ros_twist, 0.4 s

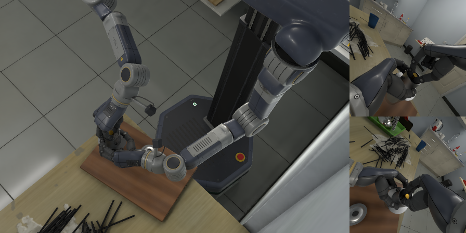R 505 -24 157, 0 0 -100, 99 11 0, 7, tips 15 36 124, 24 56 126, 6 59 125, -10 42 56, -22 41 51. L 506 -18 131, -12 -94 -31, -99 12 0, 50, tips 16 -15 124, 24 -80 126, 6 -80 126, -10 -43 56, -22 -42 51. Base. Camera 758 473 1363, -34 -31 -89, -79 60 9

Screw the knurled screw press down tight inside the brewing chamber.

right_twist: {linear: {x: 0.000, y: 0.002, z: -0.002}, angular: {x: -0.01, y: -0.03, z: -1.99}}
right_gripper: {position: 0.000}
right_thumb: {thumb_x: 0.000, thumb_y: 0.000, thumb_z: 0.000}
right_index: {index_x: 0.000, index_y: 0.000, index_z: 0.000}
right_middle: {middle_x: 0.000, middle_y: 0.000, middle_z: 0.000}
right_ring: {ring_x: 0.000, ring_y: 0.000, ring_z: 0.000}
right_little: {little_x: 0.000, little_y: 0.000, little_z: 0.000}
left_twist: {linear: {x: 0.000, y: 0.001, z: 0.000}, angular: {x: 0.00, y: 0.00, z: 0.00}}
left_gripper: {position: 0.035}
left_thumb: {thumb_x: 0.000, thumb_y: 0.000, thumb_z: 0.000}
left_index: {index_x: 0.000, index_y: 0.000, index_z: 0.000}
left_middle: {middle_x: 0.000, middle_y: 0.000, middle_z: 0.000}
left_ring: {ring_x: 0.000, ring_y: 0.000, ring_z: 0.000}
left_little: {little_x: 0.000, little_y: 0.000, little_z: 0.000}
cmd_vel: {linear: {x: 0.000, y: 0.000}, angular: {z: 0.000}}
